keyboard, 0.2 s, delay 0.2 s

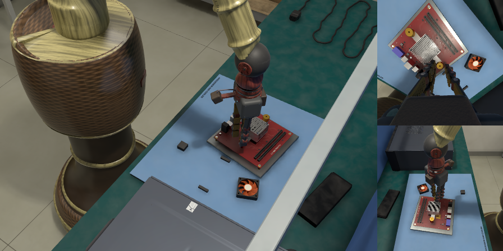R 146 909 745, 0 100 -1, 18 -1 -98, 25. Camera 997, 0 76 65, 100 0 0

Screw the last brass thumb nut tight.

> d2 w2 q25
